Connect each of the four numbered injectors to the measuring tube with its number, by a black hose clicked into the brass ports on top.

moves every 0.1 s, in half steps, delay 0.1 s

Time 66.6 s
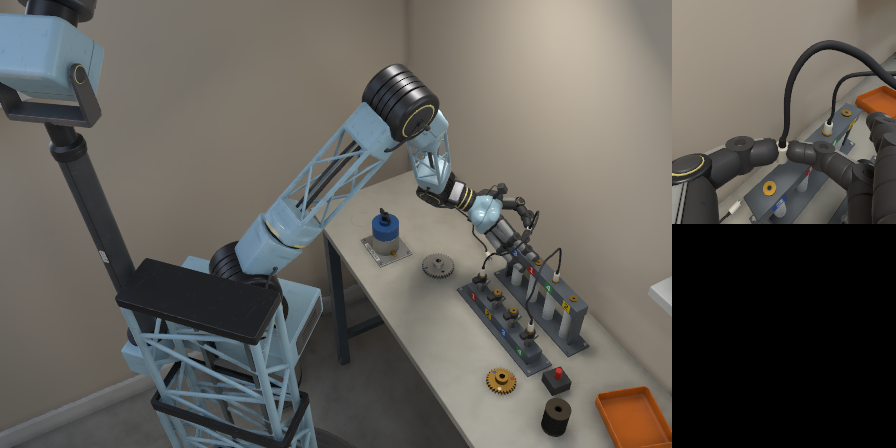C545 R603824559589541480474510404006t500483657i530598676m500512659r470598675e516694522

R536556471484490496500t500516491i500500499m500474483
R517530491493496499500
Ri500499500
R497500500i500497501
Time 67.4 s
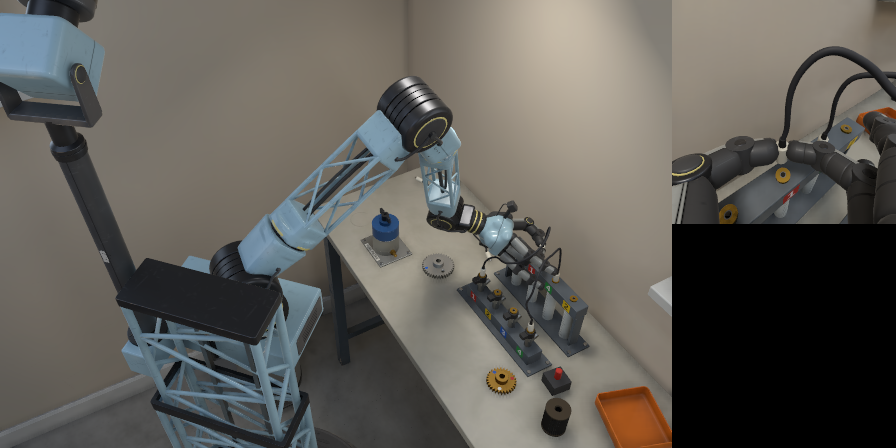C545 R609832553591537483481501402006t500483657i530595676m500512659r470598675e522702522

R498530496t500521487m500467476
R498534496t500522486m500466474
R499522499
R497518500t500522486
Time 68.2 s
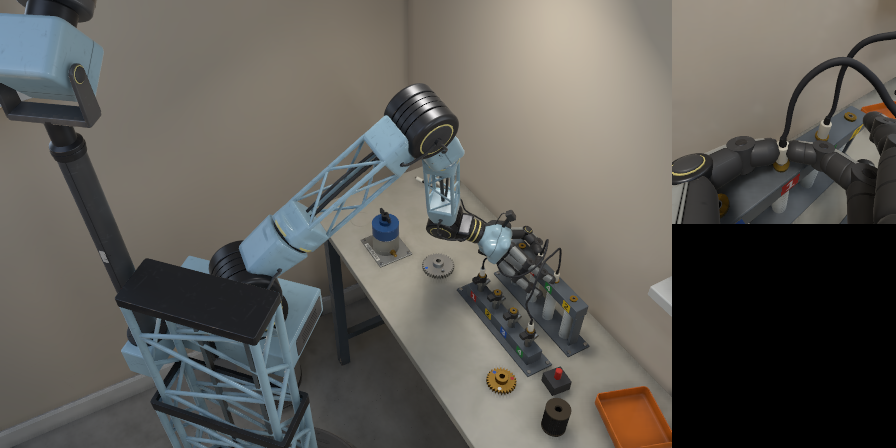C545 R608839553591537483481501402005t500483657i530595676m500512659r470598675e526707524

hold
R500512500497500497500
R501518501494500495500
R501522501
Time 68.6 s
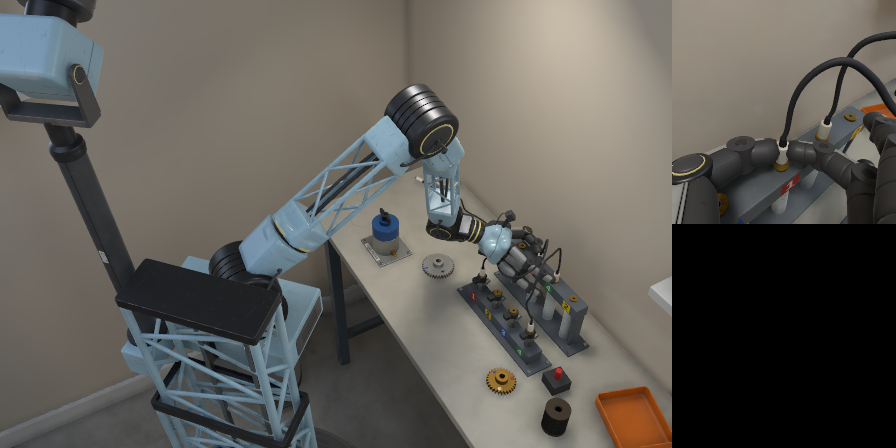C545 R608840553592536483481501402005t500483657i530595676m500512659r470598675e526708524

R501524501
R500524500
hold
hold
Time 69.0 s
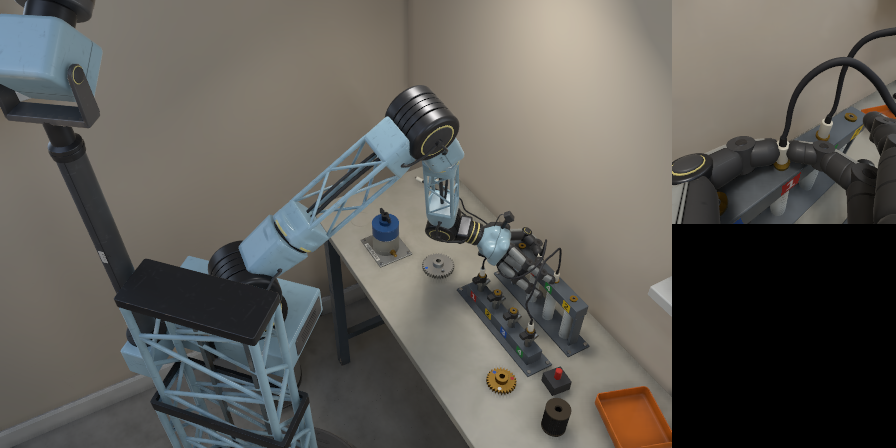C545 R608841553592534482481500402005t500483656i530595676m500512659r470598675e527710526

R503516500498500496500
R503516500497500494500
R501516501
hold
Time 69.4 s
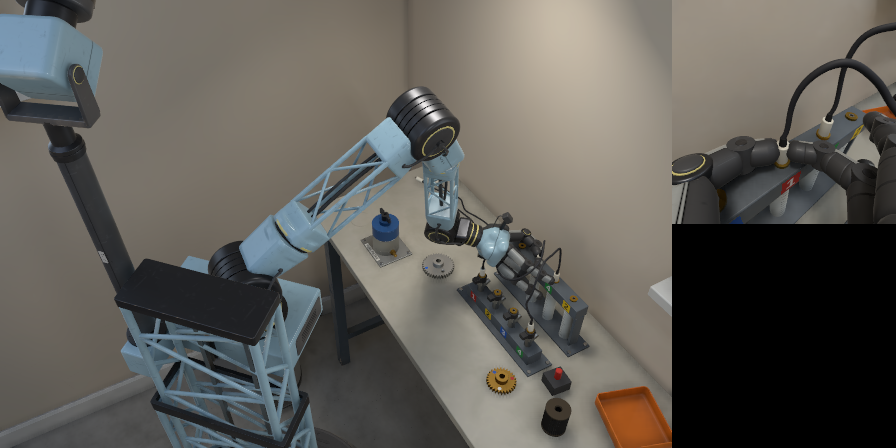C545 R608841553593532482481499402005t500483656i530595676m500512659r470598675e527711527

R501516501
R500516500
hold
R501516499
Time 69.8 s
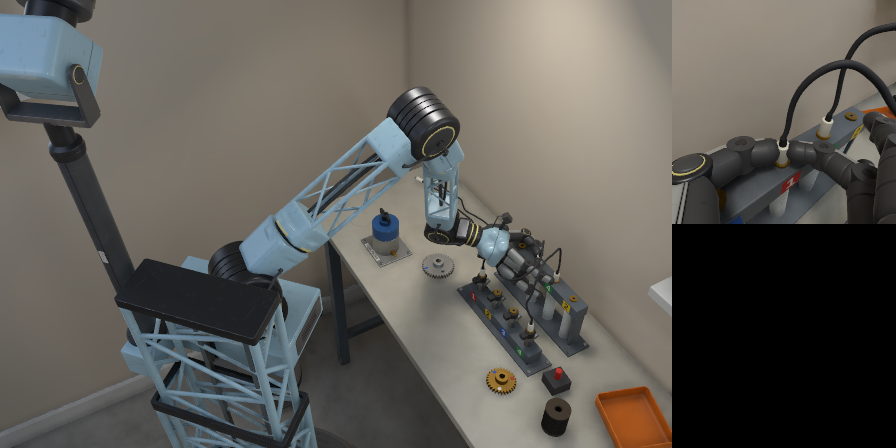C545 R608841553593532482481499402005t500483656i530595676m500512659r470598675e527711527

hold
R503516500
hold
hold
R501516501497502497500
R501516501497502494500
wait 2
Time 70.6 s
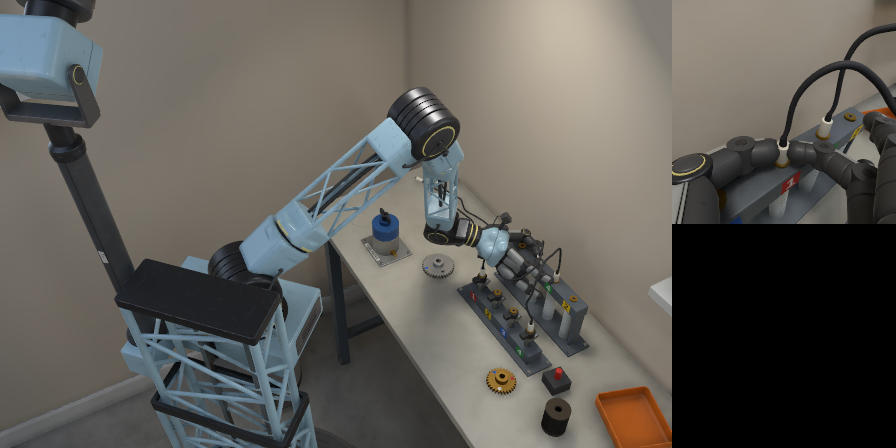C545 R608841553593530481481499402005t500484656i530595676m500512659r470598675e528712528

R500510500
R499506501499500499500
R499502501
R499498501
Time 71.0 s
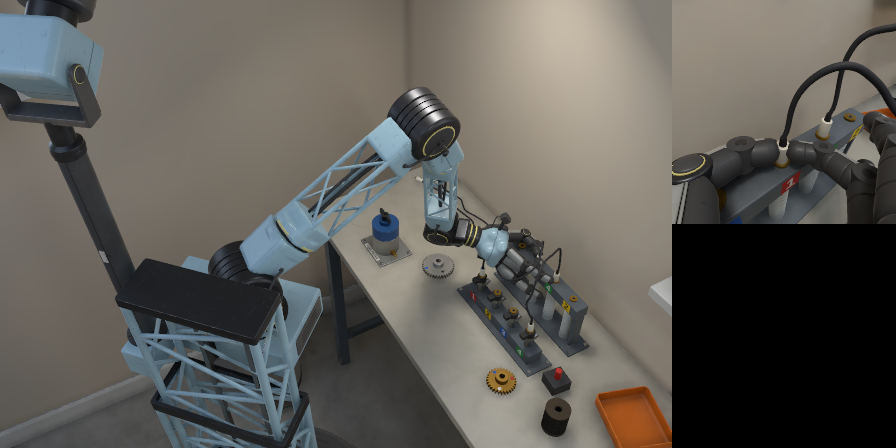C545 R608841553594530481481499402005t500483657i530595676m500512659r470598675e527712529

hold
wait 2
Rm500466474
Rt500515491i500508496m500475483r500507496
Rt500501498i500517491m500495495r500514491
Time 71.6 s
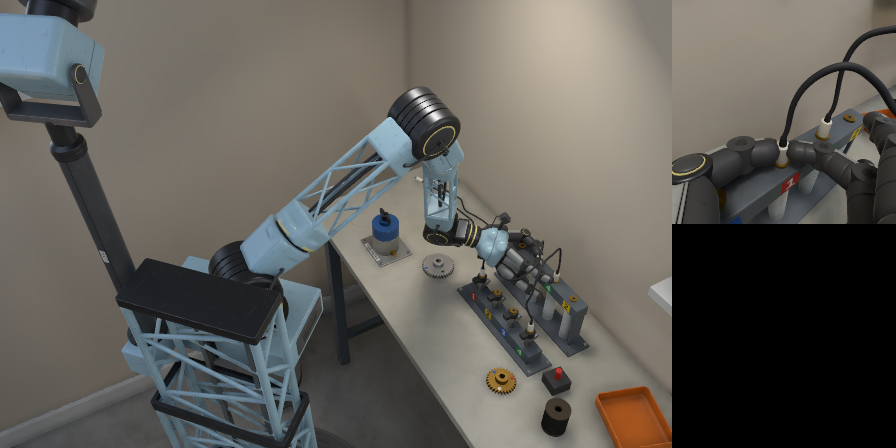C545 R608841553594529481481498402005t500483657i530595676m500512659r470599675e527712529

Rt500491502i500525485m500510500r500523484
Rt500490502i500517489m500513500r500521485
Rt500490502i500514489m500513501r500517486
Rt500495500m500506501r500511490
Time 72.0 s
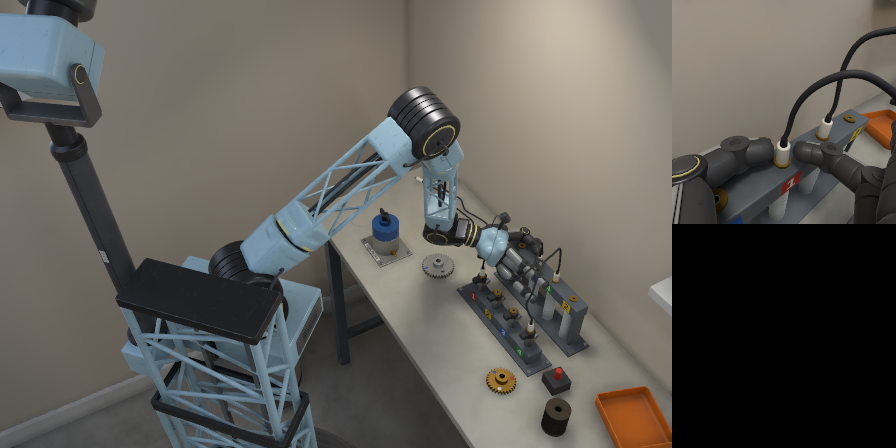C545 R608841553594529481481498402022t500476658i530618663m500521659r470622659e527712529

Rt500499500r500507493
Rm500499500r500503497
hold
R494498500m500499500r500499501
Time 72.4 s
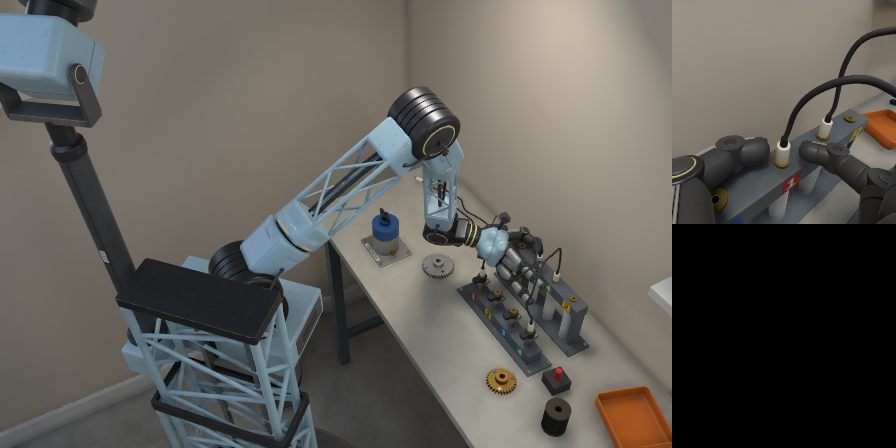C545 R608841553594529481481498402028t500473658i530624657m500525660r470630652e527712529

R472494506r500498502e496492499
R447488516r500497503
R427484536r500497502
R420482559500500500500r500497503
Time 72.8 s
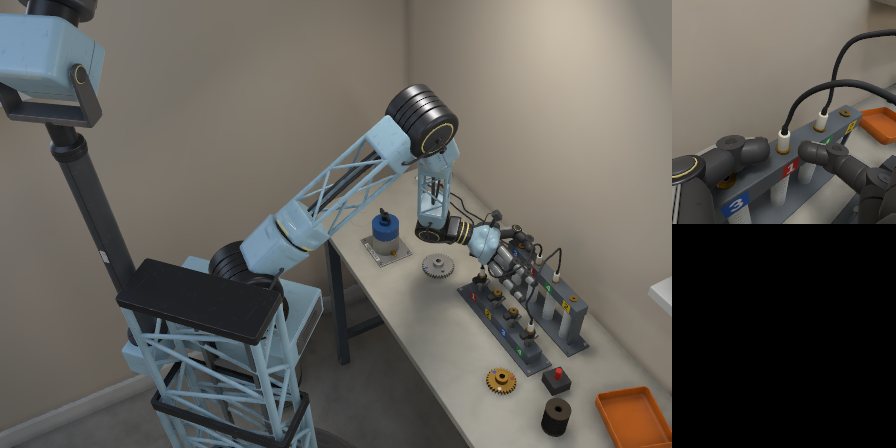C545 R601839555594529481481498402027t500474658i530624657m500524660r470628654e526711529

R416484577499500501500r500498502
R417482584499498504500
R422474594498488517500r500498501
R428464600495476531500i500501499e449430484
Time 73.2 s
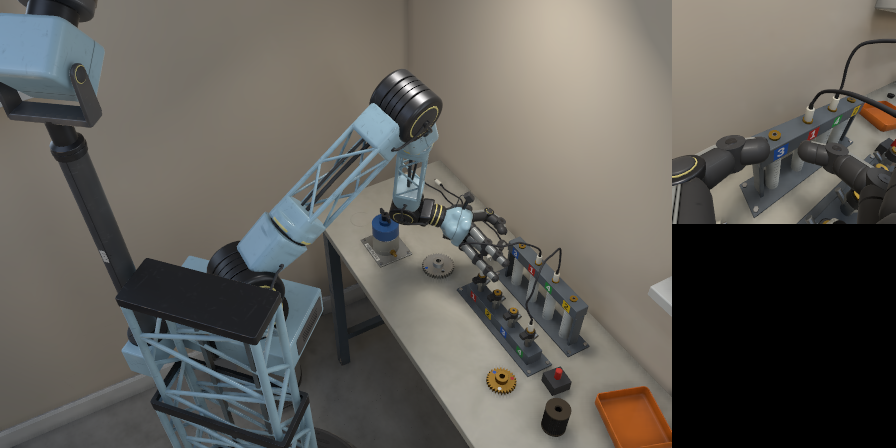C545 R584836571593532484484497401027t500474658i530624657m500524660r470625657e519707538

R429458604493470543500r500499500e447416460
R429464604491470547500r500501499
R432470598491474547500
R436476591494480544500
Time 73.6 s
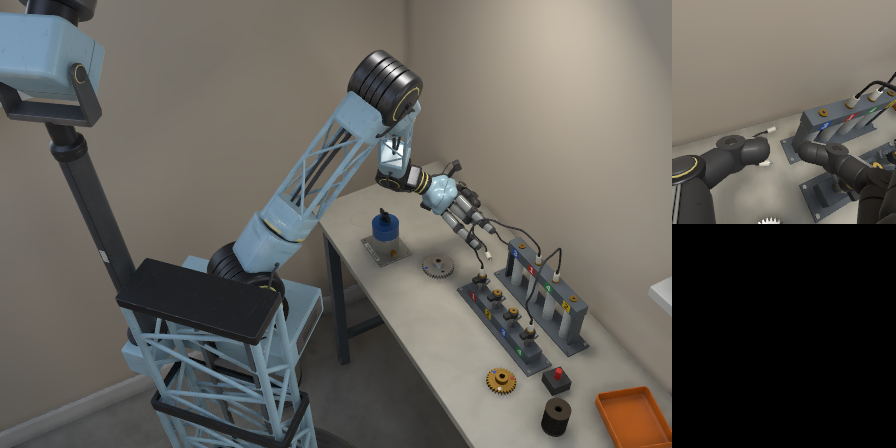C545 R570829592582557500506490401027t500474658i530625657m500524660r470623658e508693533

R447482582497486541500r500501499
R451490578495490540500
R454496578497494538500r500501500e514508494
R456502582498500540500
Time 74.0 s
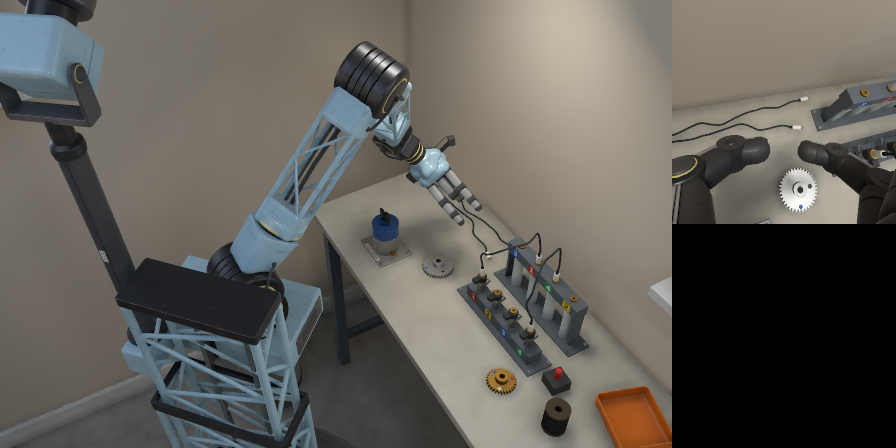C545 R558826609563577504519490402027t500474658i530625657m500524660r470624657e502686530

R459510587500508541500
R460518597501516542500
R465528610503526544500
R472534617505536544500
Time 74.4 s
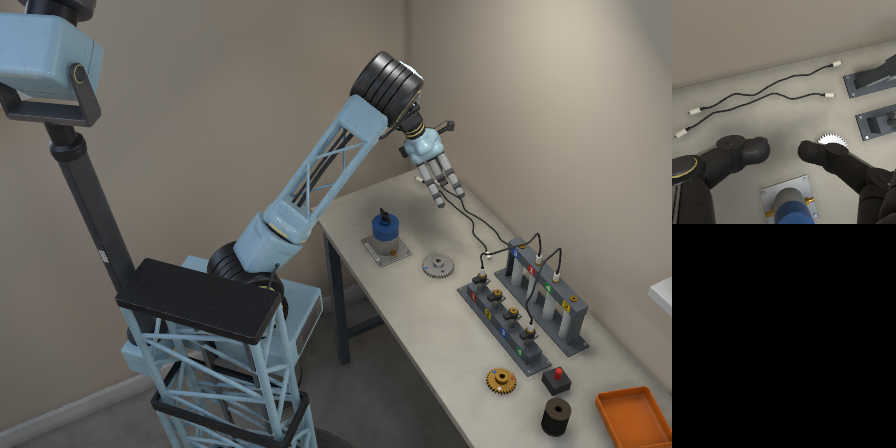C545 R548829628539592501514495401027t500474658i530625656m500524660r470625657e510694534

R479542621510544539500
R482546624511548535500
R486550622512552531500
R488554621514554529500
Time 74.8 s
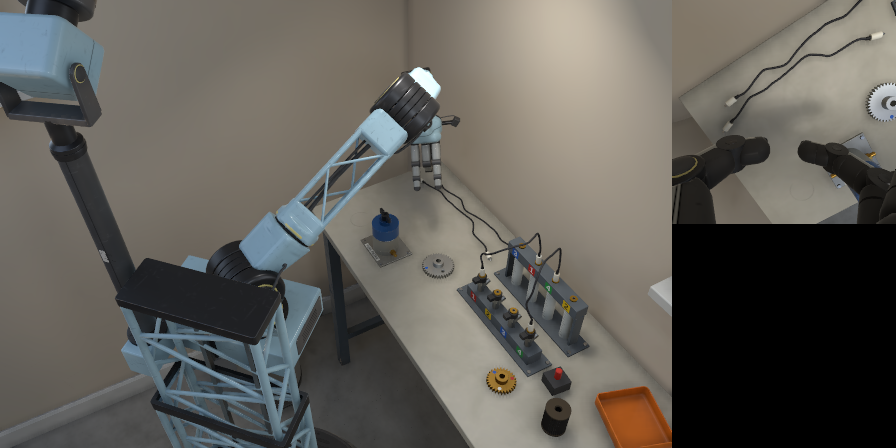C545 R543837653512599498483500402027t500474658i530625656m500524660r470625657e519716548

R488562618512556525500
R488572612510556521500
R490588595505554518500
R495598575500552517500
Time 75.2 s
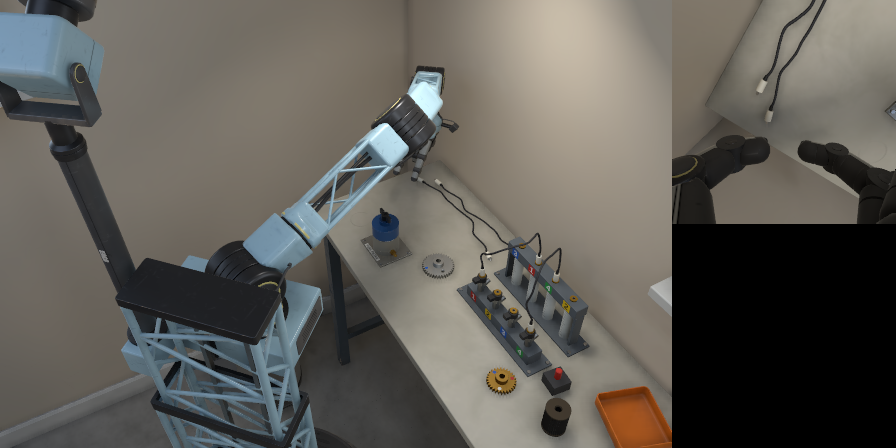C545 R540850677494600503446500416027t500474658i530625656m500524660r470625657e519741565

R498596545500538511500
R501588520502520504500
R501558501
R503526497
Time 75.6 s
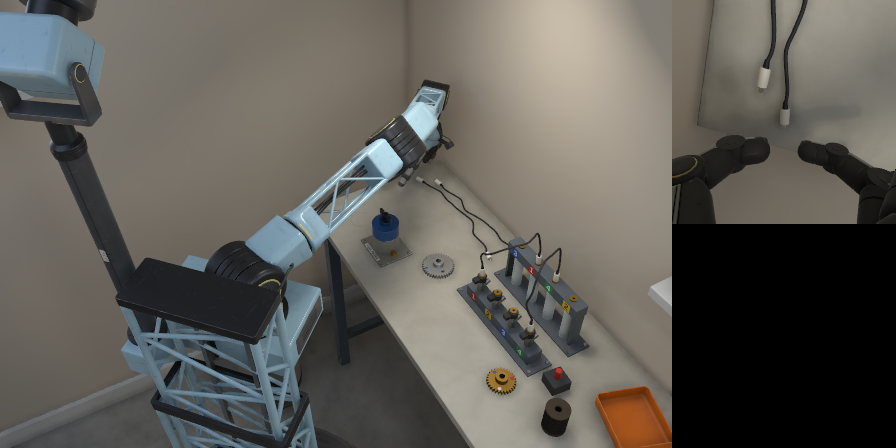C545 R539868685487599505429494430027t500474658i530625656m500524660r470625657e515762576

hold
hold
hold
hold
R501500499
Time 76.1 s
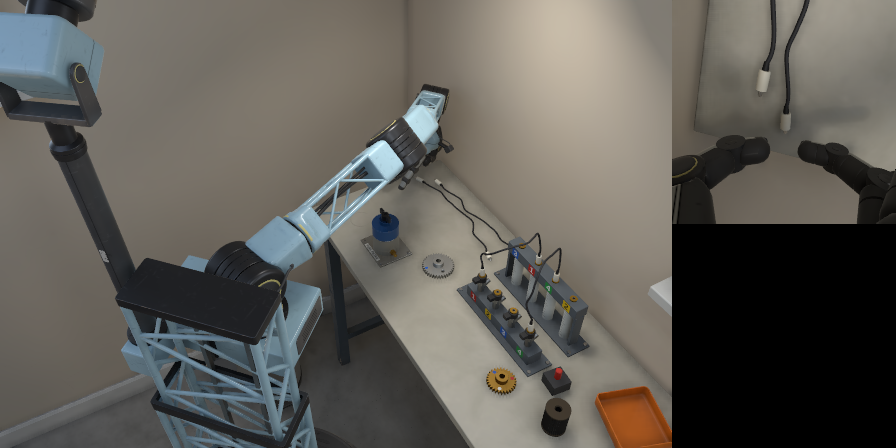C545 R539870685488599505429495430027t500474658i530625656m500524660r470625657e515764576

hold
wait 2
R500528492500498500500
R501554484501496501500
R500564486
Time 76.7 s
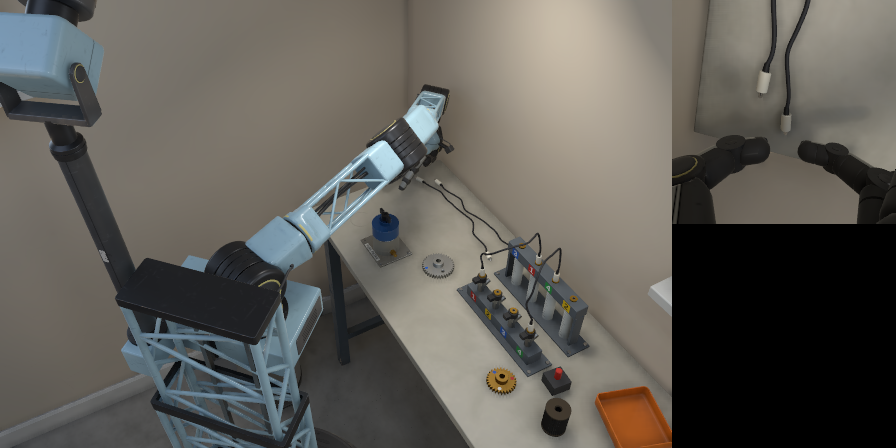C545 R539871684488599505429495430027t500474658i530625656m500524660r470625657e516765576

R500550494501498501500
R496538499
R499530499
R500514500
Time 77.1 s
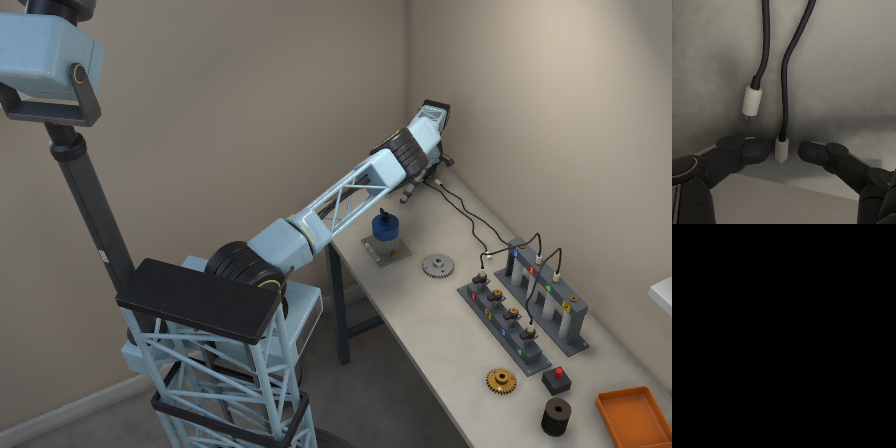C545 R539883682487599506431495428027t500474658i530625656m500524660r470625657e517771575

Rt500499501
hold
R500510497t500498502
R500508497t500500501m500499500
R500504497t500503501m500495500
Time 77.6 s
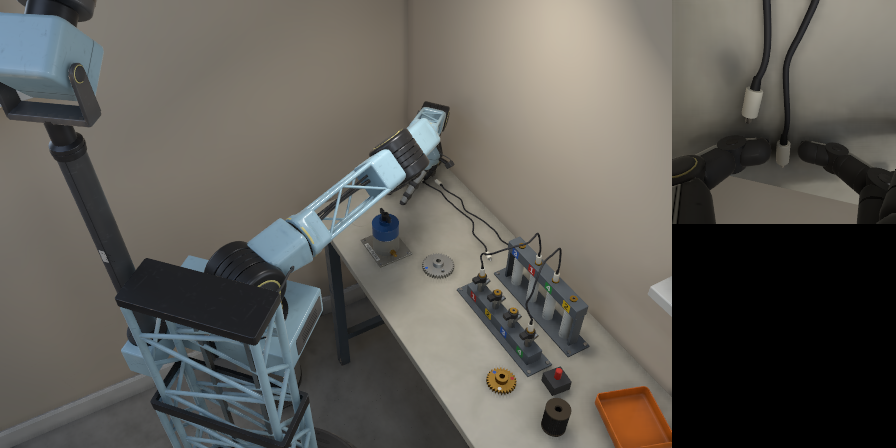C545 R539883682488599506431496428026t500475656i530625656m500524660r470625657e517771575

R500500497
Rt500503501m500495500
R499500499t500503501m500495500
Rt500503501m500495500
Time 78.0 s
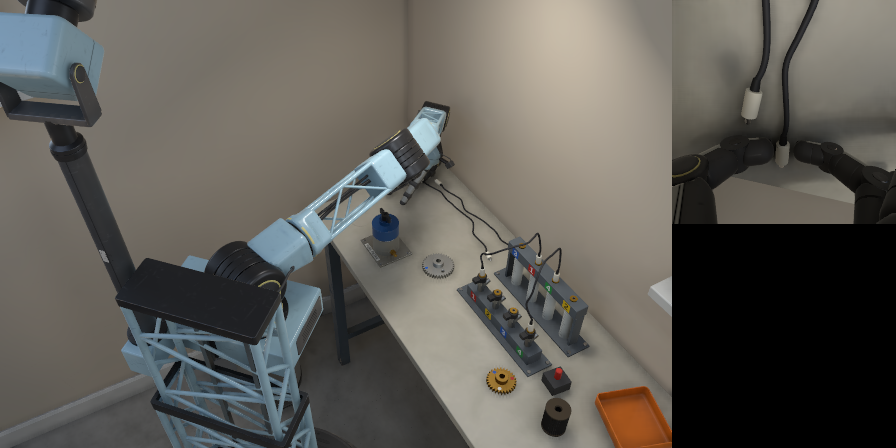C545 R540883682487599506431495428018t500478657i530625656m500519660r470625657e517771575

Rm500495500
Rt500503500m500495500
Rt500504500m500495500
R500498500t500499500m500499500
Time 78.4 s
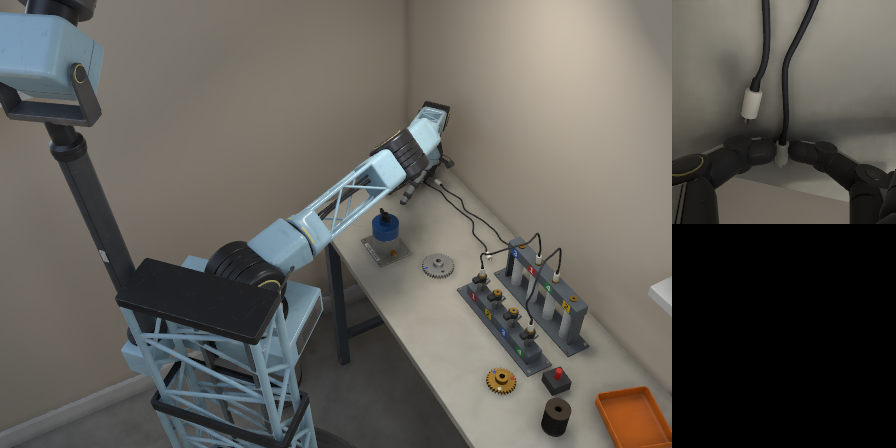C545 R540883682487599506431495428010t500481658i530625656m500514660r470625657e517771575

R500492500t500505497i500496503m500491494r500498502
R500476500t500511493i500493506m500481487r500494505
R500460500t500516490i500493506m500475483r500491508
R500446500i500492506m500477485r500492507
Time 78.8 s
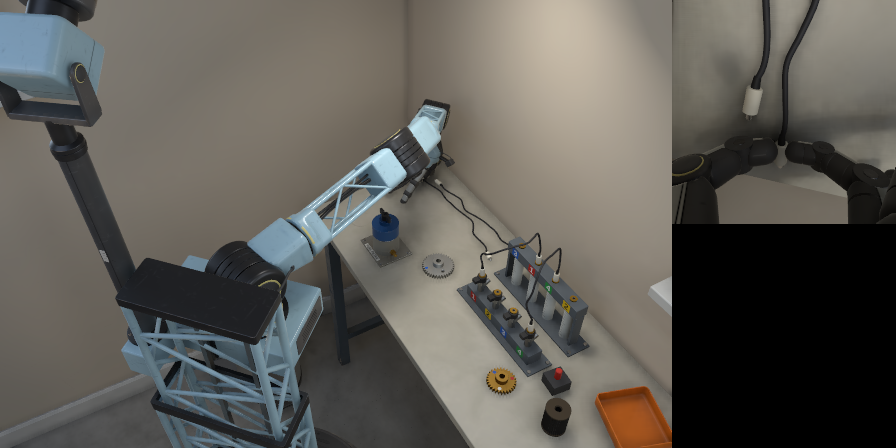C545 R539880682487599506431495428006t500482657i530620660m500511658r470621660e517770575

R500446500t500516491i500492506m500476485r500492506
R500464500i500492506r500492506
Ri500492505
R499500499t500516491i500492505r500498501
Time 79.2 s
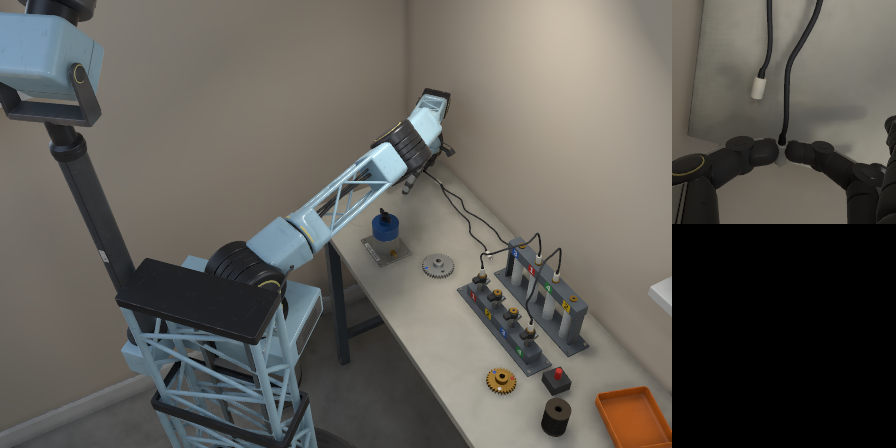C545 R539871682487599506430495428005t500483657i530611667m500511659r470609669e518763573

R500500500i500492505
Ri500492505
Ri500492504m500475483r500497502
Rr500495503
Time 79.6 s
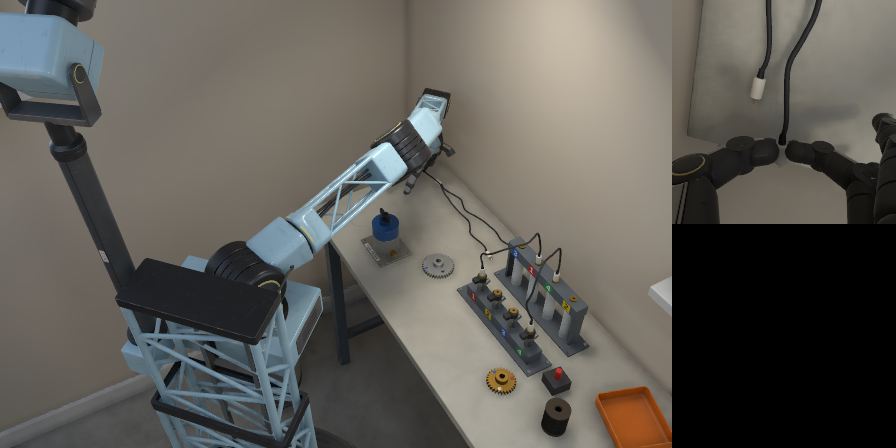C545 R539871682487599506431495428005t500483657i530601673m500511659r470608670e518764573

R499500501
Ri500497501r500498501
Rr500498501
hold
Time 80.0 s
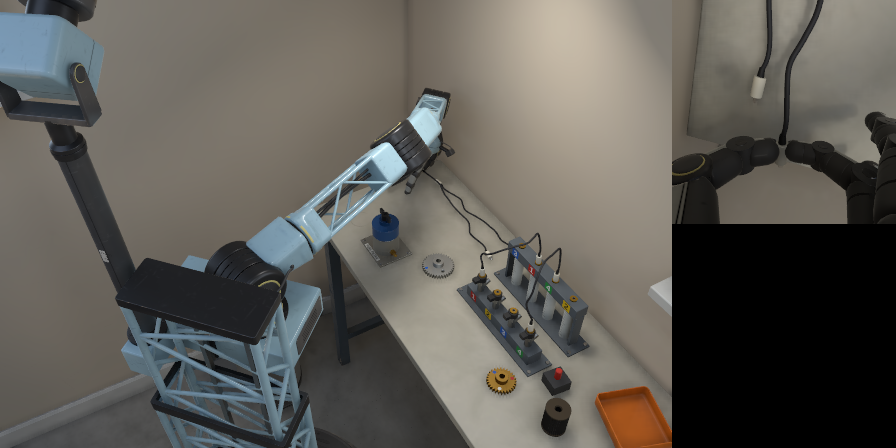C545 R539871682487599506431495428005t500483657i530596676m500511659r470603673e518764574

hold
R501452484493502493500r500498501
R502404469487504488500e487408490
R503368453482506481500
R503372445478508479500
